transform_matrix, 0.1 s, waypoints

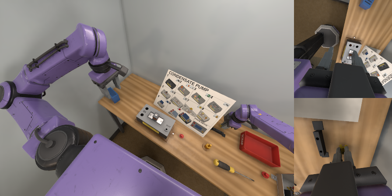R 591 -333 18, 0 0 -100, 100 3 0, 12. L 310 306 352, 1 -2 -100, 100 -8 1, 56. Base. Camera 116 34 689, 54 27 -80, 45 -89 0
right matrix: -0.032 0.999 0.005 0.591 0.999 0.032 -0.001 -0.333 -0.002 0.005 -1.000 0.018; gripper: 0.012
left matrix: 0.080 0.997 0.013 0.310 0.997 -0.080 -0.017 0.306 -0.016 0.014 -1.000 0.352; gripper: 0.056
base: 0.000 0.000 0.000

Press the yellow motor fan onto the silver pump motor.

right matrix: -0.040 0.999 -0.003 0.591 0.999 0.040 0.012 -0.334 0.012 -0.002 -1.000 0.033; gripper: 0.000
left matrix: 0.080 0.997 0.012 0.310 0.997 -0.080 -0.017 0.306 -0.016 0.014 -1.000 0.352
